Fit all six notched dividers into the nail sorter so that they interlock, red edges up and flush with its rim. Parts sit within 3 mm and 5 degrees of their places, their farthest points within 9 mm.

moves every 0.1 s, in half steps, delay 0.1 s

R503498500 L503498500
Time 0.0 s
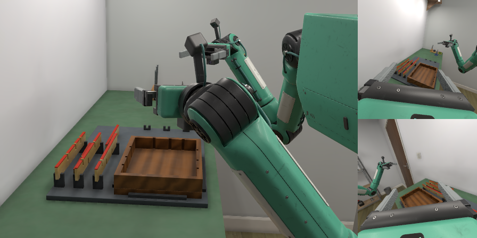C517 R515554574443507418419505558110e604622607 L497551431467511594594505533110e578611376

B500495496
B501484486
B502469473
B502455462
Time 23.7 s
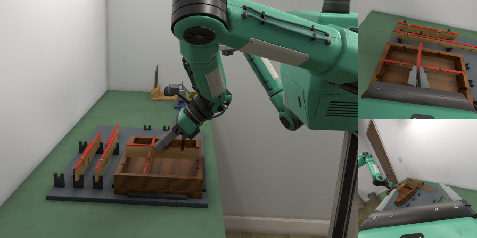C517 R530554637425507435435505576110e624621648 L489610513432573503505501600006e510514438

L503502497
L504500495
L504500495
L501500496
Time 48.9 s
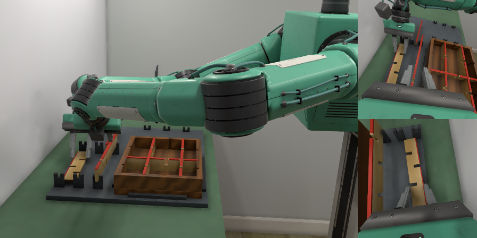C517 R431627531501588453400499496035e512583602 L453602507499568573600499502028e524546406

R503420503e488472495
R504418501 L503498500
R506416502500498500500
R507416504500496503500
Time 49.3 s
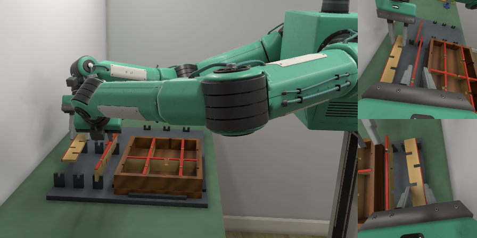C517 R431611531501588453400499496035e510578603 L454602506499568573600499502028e524546406

R507412504499496504500 L509490502500496497500
R512410505498494509500 L519480503501492493500
R519408508498490514500 L534462503502486488500
R527418512497486519500e502492528 L546446505502478486500
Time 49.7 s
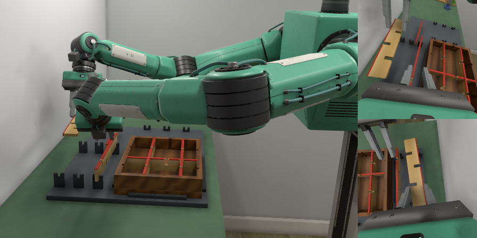C517 R432593532499588453400495492035e508571606 L455600506498568573600497505028e525545405

R534444513495484525500e507512532 L554434504504472483500
R535474514494480529500 L560430503505472478500
R535492514494478529500 L560430503505472478500
R537496515491480529500 L559430505507470480500
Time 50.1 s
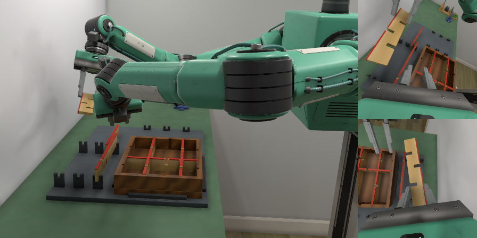C517 R438581534489586450404477481035e510573614 L465588506494567574596484523028e532536398

R538496514491480529500 L561430505510470479500
R541496514491478529500 L563428503510470479500
R539496512490478528500 L560428503511470481500e542456475
R539496512487478528500 L559430505511470481500
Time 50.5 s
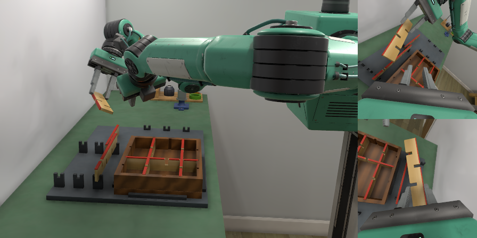C517 R446581537480580443416456469035e516581625 L478573507487564576585468542028e541527391

R539494512487478528500 L553432511513470482500
R539496512485478527500 L541440519513472482500
R539494512484480525500 L504468545510478488500
R539496512484480525500 L465500570506486492500
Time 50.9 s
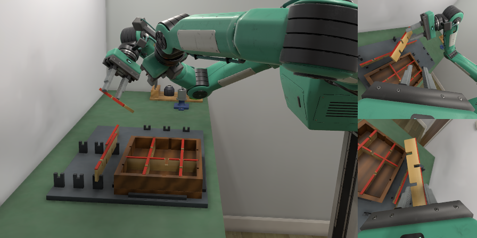C517 R454580539474568432432437462035e524589634 L488559509478560577569454556028e549518387

R538498514482480524500e543542523 L439524582504494495500e415476572
R537498513482480524500 L433536579
R539498509482480521500 L440542567
R538500508485482518500 L452544554
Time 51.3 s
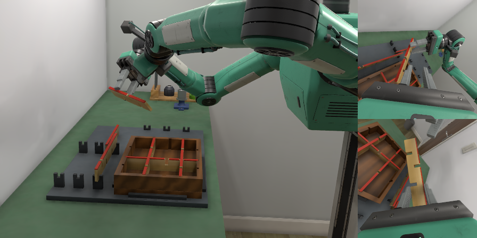C517 R461579541473554420451421463035e534597640 L478563524476558578563449558028e534513400

R527506505488486514500 L467536535
R516508503492492509500 L480526520
R507504501 L494514508
R506500500
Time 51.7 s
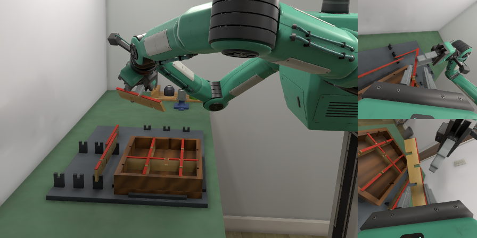C517 R467580543476544413464413466035e541602643 L470571533476558578563449558028e525515409

L503498500
hold
hold
hold
R501500498
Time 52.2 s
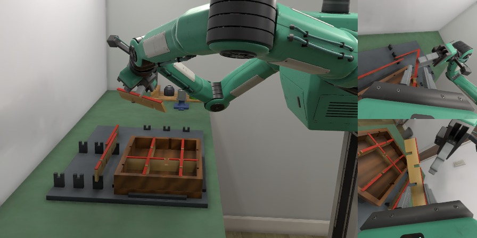C517 R467581543476544413464413466035e542603643 L469571533475558578563449558028e525516410

hold
R501500498
L503498500
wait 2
L502508507
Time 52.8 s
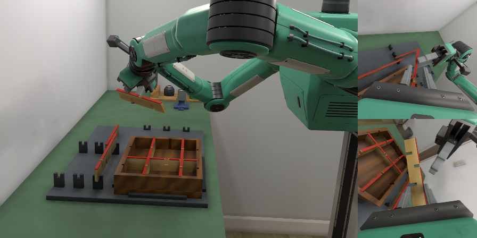C517 R467581543476544413464413466035e541603643 L469571533475558578563449558028e525516410

L504518514497498500500
L506528518
L509528518
L512528513
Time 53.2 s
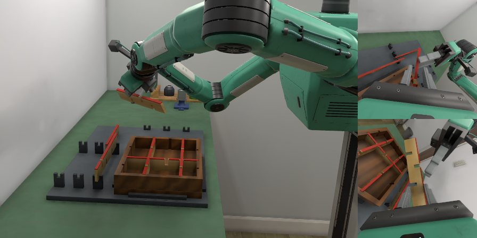C517 R467581543476544413464413466035e541603643 L470576536475559577563450559028e523514413

L512520508
L509510505
hold
hold
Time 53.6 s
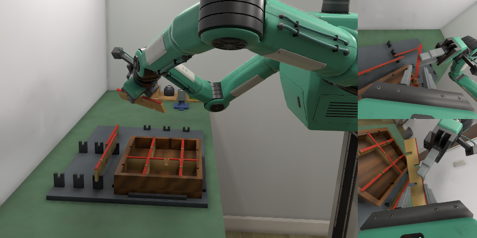C517 R467581543476544413464413466035e541603643 L471580537475559577563450559028e521513416

hold
L503498500499500502472
hold
L503498500
hold
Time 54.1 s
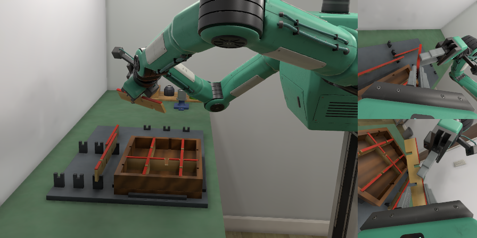C517 R467581543476544413464413466035e541603643 L471580537474559576563450560006e521512416

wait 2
R503498500500498500520
hold
R503498500500500500500
hold
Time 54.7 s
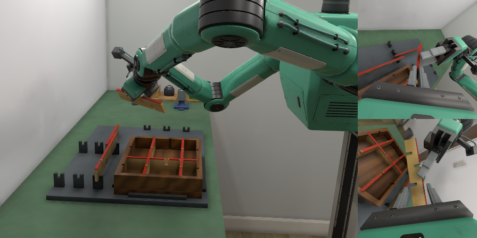C517 R467581543477544413464413466055e541603643 L471580537474559576563450560006e521512416

R507494504
R514488512
R523480522
R535472533503498497500
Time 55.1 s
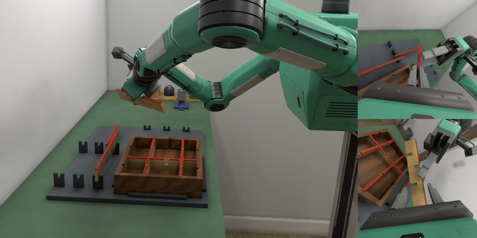C517 R468580544477544413464413466055e542603644 L471580537474559576563450560006e521512416

R538468535506496490500
R530472530513494482500
R516480521516492475500
R507486514516492472500
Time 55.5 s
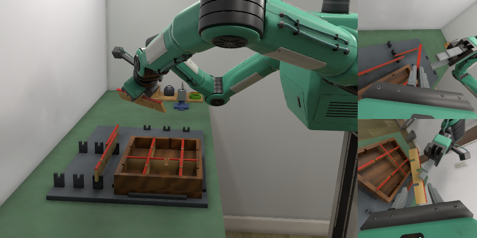C517 R475575550482550415459418461055e542598650 L471580537474559576563450560006e521512416

R505488510517492470500
R507488511519492469500
R507486514519492469500
R505486512517494470500
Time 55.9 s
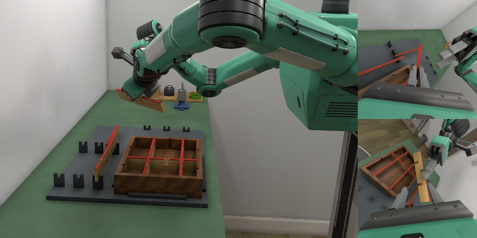C517 R476572553499562422445434449055e534589649 L471580537474559576563450560006e521512416

R505486512517494470500
R505484512516494469500
R507484511517494467500
R507484511517496467500e469454487
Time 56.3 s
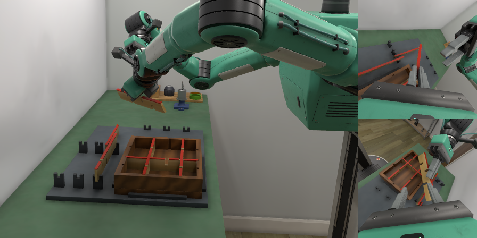C517 R476570556518569430435455439055e527580646 L471580537474559576563450560006e521512416

R505484512516498469500e473444498
R504484514516498469500e477444499
R504484511516498469500e479442498
R505484510513498472500e481446497
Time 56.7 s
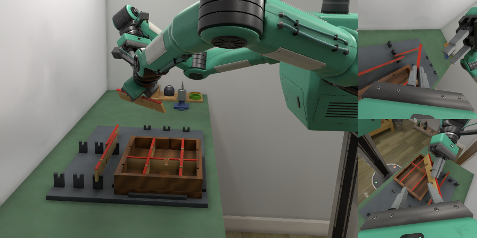C517 R477567559537571440429480433055e521570645 L471580537474559576563450560006e521512416

R504488508511500478500e485460496
R503492505507500485500e490470497
R503494503504500493500
hold
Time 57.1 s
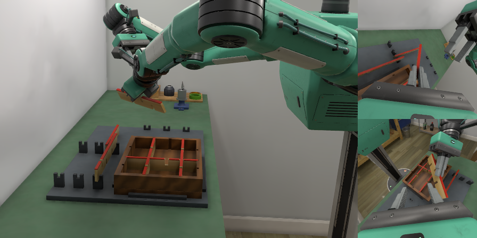C517 R477565560549568446427498431055e518561645 L471580537474559576563450560006e521512416

hold
R503498500500500500500
hold
L504500501500498500500
L507504501497494503500e499468520
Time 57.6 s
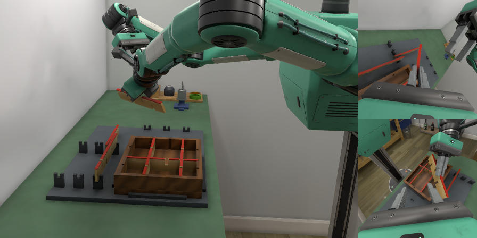C517 R477564561550568446427499432055e518560645 L471580537474559576563450560006e521512416

L514512502495494503500e496482517
L516516500493490505500e493538489
L512516495493486505500e492570475
L509516492495482506500e493564481
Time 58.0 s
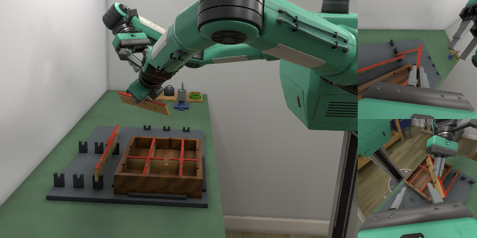C517 R477564561550568446427499432055e518560645 L473583537468562572560455566006e521511417

L517522496492480509500e490560494
L523530498487474512500e483564504
L524534497484470513500
L524534497483468511500
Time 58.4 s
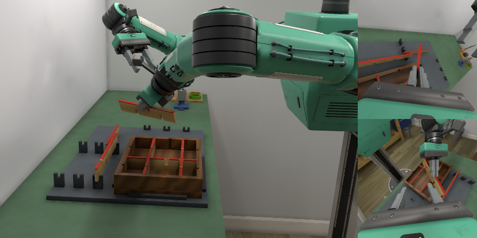C517 R477564561550568446427499432055e518560645 L476588536453564561551464578006e519525414

L525536495481468510500
L525534492482470509500
L526534491481470507500e468516559
L528534492481470507500e466510568
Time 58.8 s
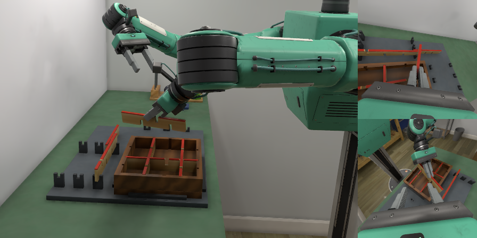C517 R477564561550568446427499432055e518560645 L481596535437567540534478591006e513533422

L526532494482472506500
L526532494482474503500
L525532492483474501500
L522528492485478503500
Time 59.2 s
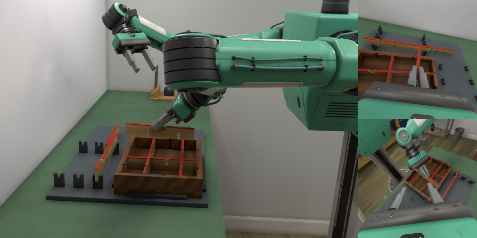C517 R477564561550568446427499432055e518560645 L487603533429568517516492598006e507536436

L518524494487484502500
L514518496492488501500
L508508496
hold
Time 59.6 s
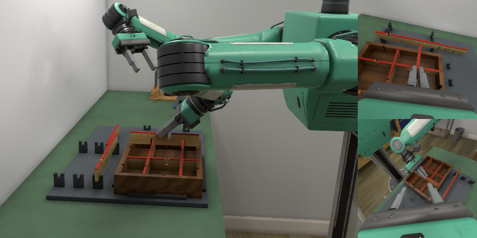C517 R477564561550568446427499432055e518560645 L490608532427568504504500600006e504540446

hold
hold
L501502498
L501506498
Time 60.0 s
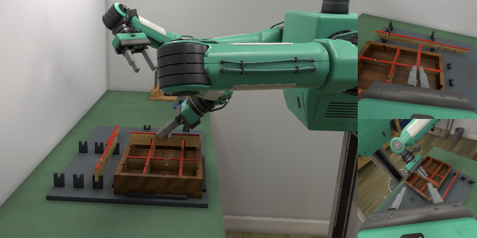C517 R477564561550568446427499432055e518560645 L490608532427568504505500600006e504541446

L500508500
L500506500
L502506501
L503504500
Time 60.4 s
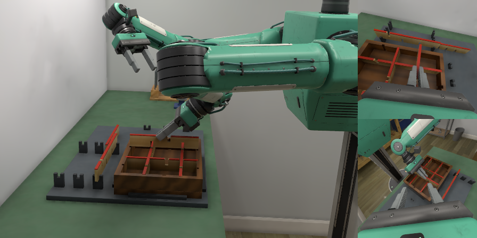C517 R477564561550568446427499432055e518560645 L489610532427568504505500600006e504542446

L503502500
L503500497
L502500494
L502502494
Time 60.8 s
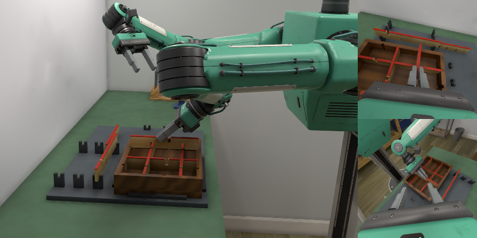C517 R477564561550568446427499432055e518560645 L489610532427568504505500600006e504542446

L501500498
L500500500
L500502500e499496504
L503502500
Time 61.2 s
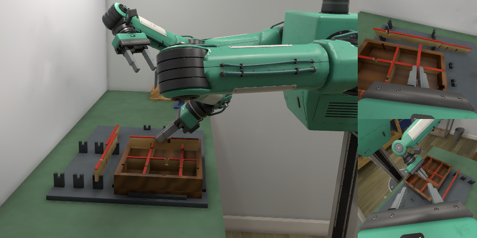C517 R477564561550568446427499432055e518560645 L489611532427568504505500600006e504543446

hold
hold
hold
L503508500500502500500
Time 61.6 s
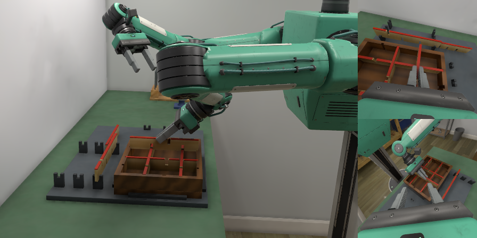C517 R477564561550568446427499432055e518560645 L489611532427568504505500600006e504542447

L503516500
L501524498
L501526498
L501526498
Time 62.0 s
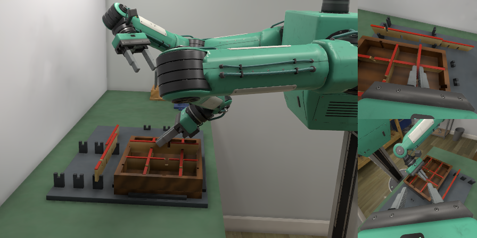C517 R477564561550568446427499432055e518560645 L489615532427568504505500600006e504544447

L503520500
L503516500
L504510498
L503506497500500500500
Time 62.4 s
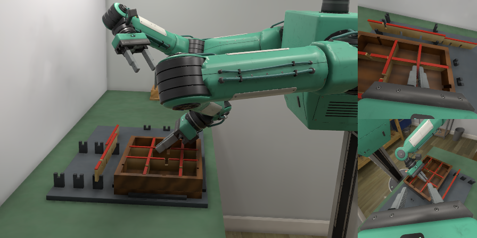C517 R477564561550568446427499432055e518560645 L489619532427568504505500600006e504548447

hold
L501502498
hold
R501500498500500500472 L501502498500500500521
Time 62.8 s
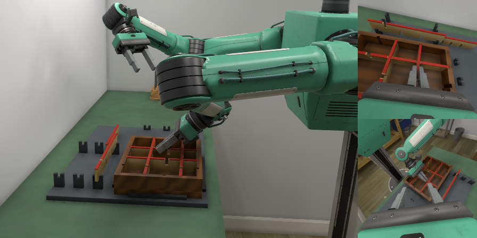C517 R477564561550568446427499432055e518560645 L489619532427568504505500600006e504548447

R499506492500504500500
R494514482500508500500 L501498498
R484528466500516500500 L503494500
R476542451498526499500 L503492500
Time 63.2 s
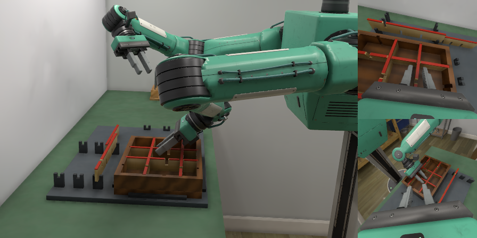C517 R476567558548568444424499435027e518561644 L489620532427568504505500600027e504548447

R469554440498532499500 L503486500e498488499
R466560435498534499500 L503474497e500480497
R465562433498536499500 L504454498e499468492
R463562432498538499500 L504436498e501460490
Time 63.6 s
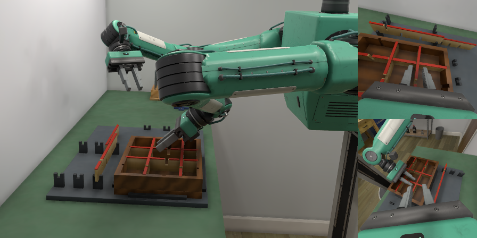C517 R468580544533566433410500457027e518569640 L490614532427568504505500600027e504544447

R465564433497536500500e500522484 L505428497500502500500e503454484
R463564435497536500500e499534473 L505422494500504500500e505450478
R462562439499536502500 L505422488500506500500e510446469
R465562439497536500500 L504420483500508500500
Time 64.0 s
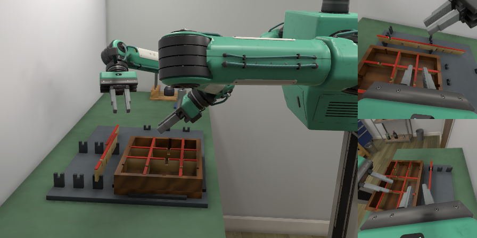C517 R461593532517565426402501478027e518573637 L490601532427568506507500600027e504536444

R467560443497532500500 L503422471500514500500
R473560451500528500500 L502428457500520500500
R480544465500520500500 L498448443500526500500
R491528479499512502500 L499472436500530500500e567484381
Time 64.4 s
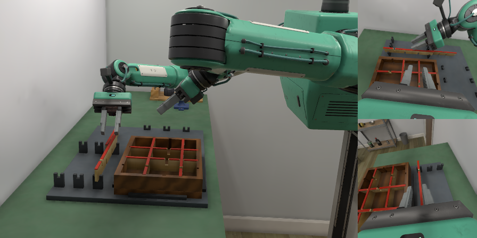C517 R454605521501564423400501500027e518580630 L490585525428568514519500598027e510525431

R496512492 L499490433500534500500e579496378
L499498436502534501500e587504382
R502498501 L498502441502530501500
L500506448500526500500
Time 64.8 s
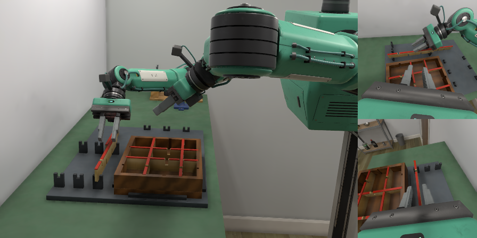C517 R453608519498564423400500503027e519582629 L489583511433568531542499591027e525523406

L500508463500520500500
L500508479500512500500
L499506492
L501502498
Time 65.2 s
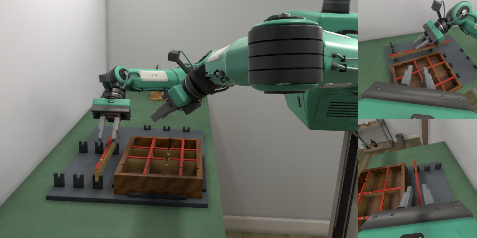C517 R453608519498564423400500503027e519582629 L489585504438567540553499585027e538526393

hold
hold
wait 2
R503496503 L502498504
hold
